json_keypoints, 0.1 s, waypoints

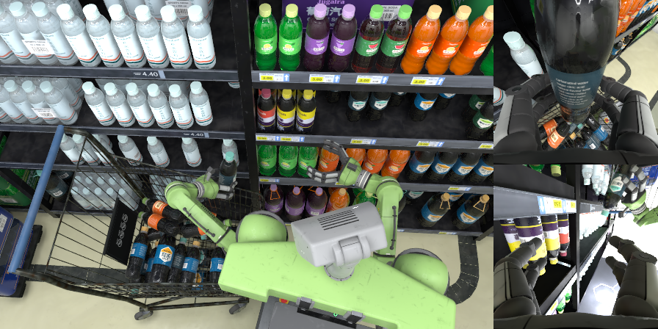R 478 107 1125, 28 96 -5, -96 28 -1, 102, tips 18 -59 147, 18 59 147, -18 59 147, -18 -59 147. L 387 429 952, 63 -45 -63, -50 -86 10, 53, tips 18 34 146, 18 -35 146, -18 -36 146, -18 36 146. Base. Camera -250 86 2432, 43 17 -88, 27 -96 -5
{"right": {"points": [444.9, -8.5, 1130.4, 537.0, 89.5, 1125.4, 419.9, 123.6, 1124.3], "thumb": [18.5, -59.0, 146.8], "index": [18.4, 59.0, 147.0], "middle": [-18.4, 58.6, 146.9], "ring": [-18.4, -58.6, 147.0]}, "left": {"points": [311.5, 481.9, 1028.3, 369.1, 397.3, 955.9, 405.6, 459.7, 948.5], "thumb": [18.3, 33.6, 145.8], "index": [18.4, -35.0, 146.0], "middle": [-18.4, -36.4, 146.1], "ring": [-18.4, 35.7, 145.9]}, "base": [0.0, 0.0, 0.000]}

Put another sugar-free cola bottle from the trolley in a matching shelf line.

{"right": {"points": [442.6, -9.5, 1118.1, 528.9, 93.8, 1118.0, 410.3, 121.2, 1116.1], "thumb": [18.5, -58.9, 146.8], "index": [18.4, 58.4, 146.9], "middle": [-18.4, 58.1, 146.8], "ring": [-18.4, -58.0, 146.9]}, "left": {"points": [371.3, 404.1, 1053.3, 416.5, 306.5, 992.8, 459.2, 345.4, 989.5], "thumb": [18.8, -0.8, 132.0], "index": [18.4, 14.9, 122.2], "middle": [-18.4, 15.4, 122.1], "ring": [-18.4, -14.1, 123.1]}, "base": [0.0, 0.2, 0.000]}
